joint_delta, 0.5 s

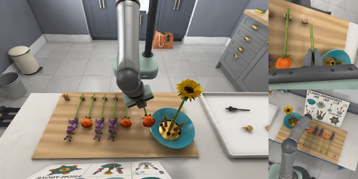R joints -1 27 0 100 18 70 -23, 494 75 104, -28 29 -92, -21 91 35, 6. Torso joints 430. Camera 868 17 593, -69 3 -72, 1 100 3

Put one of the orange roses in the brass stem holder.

R591602631299644516177494
